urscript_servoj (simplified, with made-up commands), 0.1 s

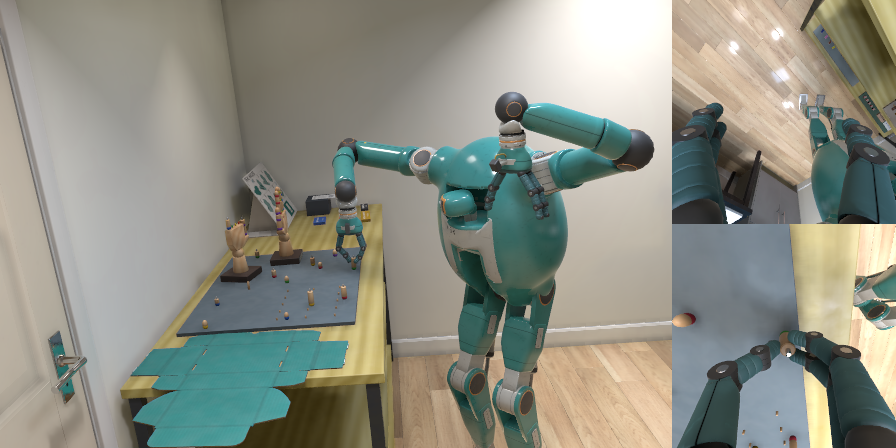R joints 54 98 -56 132 88 -73 -81, 311 -350 903, 0 -1 -100, -67 75 -1, 6, tips 0 -11 144, 12 12 146, -12 12 146. L joints 95 92 -50 107 -65 113 -45, 368 348 1177, 0 0 -100, 0 -100 0, 126, tips 0 75 145, 12 -74 147, -12 -74 147. Torso joints 476. Base. Camera 1550 1196 1560, -59 -77 -26, -77 63 -11
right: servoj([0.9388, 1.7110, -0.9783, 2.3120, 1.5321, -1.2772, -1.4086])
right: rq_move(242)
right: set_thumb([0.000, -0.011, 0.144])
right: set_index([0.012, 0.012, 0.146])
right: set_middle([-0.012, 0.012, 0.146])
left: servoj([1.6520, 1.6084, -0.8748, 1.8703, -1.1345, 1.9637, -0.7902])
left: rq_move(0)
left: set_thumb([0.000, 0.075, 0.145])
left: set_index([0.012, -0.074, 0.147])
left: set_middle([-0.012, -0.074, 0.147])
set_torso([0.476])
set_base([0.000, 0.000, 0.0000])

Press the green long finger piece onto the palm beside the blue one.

right: servoj([0.9434, 1.7155, -0.9741, 2.3136, 1.5409, -1.2815, -1.4106])
right: rq_move(255)
right: set_thumb([0.000, -0.005, 0.142])
right: set_index([0.012, 0.007, 0.144])
right: set_middle([-0.012, 0.008, 0.144])
set_base([0.000, 0.000, 0.0001])
